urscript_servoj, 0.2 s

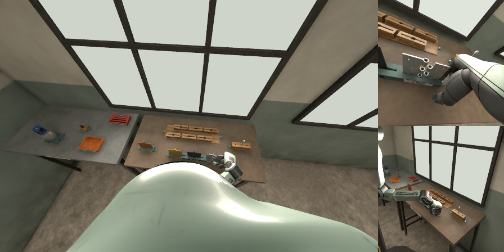R joints 62 -10 104 21 -66 -26, 344 -304 888, 4 14 -99, 80 -60 -5, 28, tips 19 23 149, 20 88 150, 8 53 89, -13 48 80. Torso joints 826. Base. Camera 100 -15 1795, 55 -11 -83, -19 -98 0
servoj([1.0852, -0.1691, 1.8088, 0.3725, -1.1519, -0.4567])
rq_move(193)
set_thumb([0.019, 0.023, 0.149])
set_index([0.020, 0.088, 0.150])
set_middle([0.008, 0.053, 0.089])
set_ring([-0.013, 0.048, 0.080])
set_torso([0.826])
set_base([0.000, 0.000, 0.0000])

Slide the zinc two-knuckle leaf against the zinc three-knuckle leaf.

servoj([1.0498, -0.1960, 1.8313, 0.3555, -1.1342, -0.4213])
rq_move(192)
set_middle([0.008, 0.053, 0.090])
set_base([0.000, 0.000, 0.0005])
